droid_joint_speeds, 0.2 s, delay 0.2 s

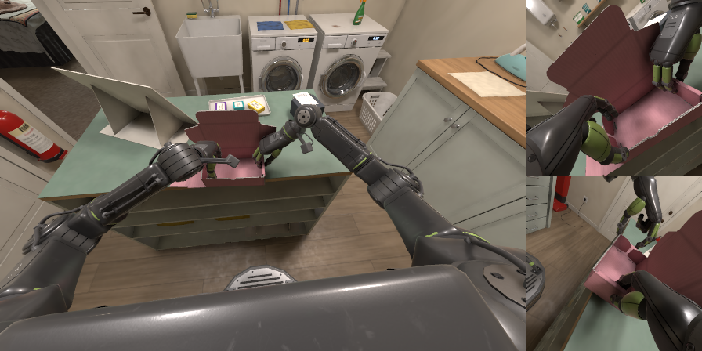R joints 50 27 -48 83 80 -78 -49, 500 -77 891, 1 2 -100, 4 100 2, 3, tips 18 62 119, 23 80 126, 6 80 125, -10 43 56, -22 42 51. L joints 45 36 -56 125 21 -91 58, 467 109 945, 14 0 -99, -98 10 -14, 57, tips 15 -9 125, 24 -81 125, 6 -82 125, -10 -40 66, -22 -39 60. Torso joints 444. Base. Head -6 55. Camera 93 -9 1402, 57 -6 -82, -11 -99 0

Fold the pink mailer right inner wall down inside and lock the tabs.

[-0.01, 0.00, 0.00, -0.01, 0.00, 0.01, -0.01, 1.00, 0.003, 0.005, -0.005, 0.000, 0.000, 0.000, 0.000, 0.000, 0.000, 0.000, 0.000, 0.000, 0.000, 0.000, 0.000, 0.18, 0.16, -0.05, -0.22, 0.60, 0.48, -0.65, 0.48, 0.001, -0.020, -0.005, -0.003, 0.009, 0.000, 0.000, 0.008, -0.002, 0.000, 0.000, -0.007, 0.002, 0.000, -0.005, 0.007, 0.000, 0.000, 0.00, 0.00, 0.00]
